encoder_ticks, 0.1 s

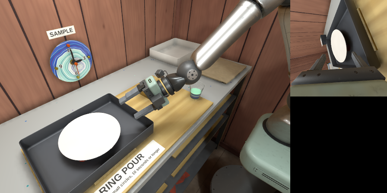R joints -1 25 48 119 0 -16 -115, 467 447 122, 48 73 -48, -21 -44 -87, 84. Torso joints 407. Camera 137 710 490, 56 -57 -61, -72 -69 -2
2035,2332,2596,3399,2049,1871,740,84,407

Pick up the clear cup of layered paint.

2012,2218,2531,3416,2083,1990,736,84,407
